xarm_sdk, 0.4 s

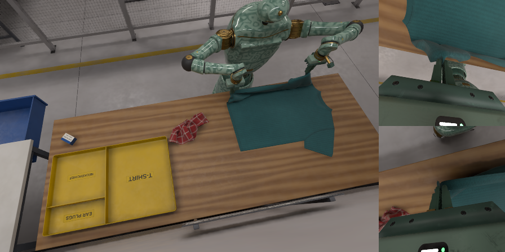R 407 -227 88, 0 1 -100, -1 100 1, 4. L 410 246 192, 0 0 -100, 0 -100 0, 5. Base. Camera 1093 -612 1137, -42 5 -91, 17 98 -3
right.set_servo_cartesian([407.1, -227.5, 87.7, 179.6, 0.0, -179.4])
right.set_gripper_position(28)
left.set_servo_cartesian([410.2, 246.2, 191.8, -180.0, 0.1, 0.2])
left.set_gripper_position(36)
base.move(0.0, 0.0, 0.0)

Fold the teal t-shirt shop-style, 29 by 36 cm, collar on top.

right.set_servo_cartesian([391.2, -228.6, 86.8, 179.6, 0.0, -180.0])
right.set_gripper_position(0)
left.set_servo_cartesian([394.4, 245.7, 192.1, -180.0, 0.2, 0.2])
left.set_gripper_position(52)
base.move(15.4, 0.0, 0.0)
